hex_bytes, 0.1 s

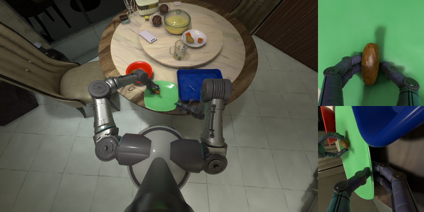R 109 638 259, -70 53 49, 49 84 -21, 0, tips 0 -4 95, 8 4 96, -8 4 97. L -21 636 355, 45 89 -6, -59 24 -77, 25, tips 0 19 96, 8 -18 97, -8 -18 97. Camera 1417, 0 93 36, 100 0 0

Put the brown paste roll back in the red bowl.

800800800800800800FFF800800800800800800800800800800800800800800800C9C8007F77F180080D7F480080A7F4
